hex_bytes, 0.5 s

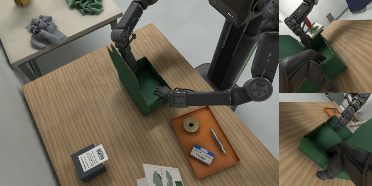R -102 1040 753, -9 98 15, 50 17 -85, 48, tips 12 9 105, 17 69 105, 3 69 105, -11 69 102, -23 71 91. L 66 1037 553, -6 100 5, 55 7 -83, 81, tips 12 8 104, 18 -86 105, 3 -88 105, -11 -84 103, -23 -84 88. Base. Camera 1872, -5 87 49, 100 6 0

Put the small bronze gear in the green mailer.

8C26A05047827BE9336CD8008008008008008008008008008008008008008008008C08EA4F98BD7D56D30138008008008057EE7FA8008008008007DB800800800800800800800
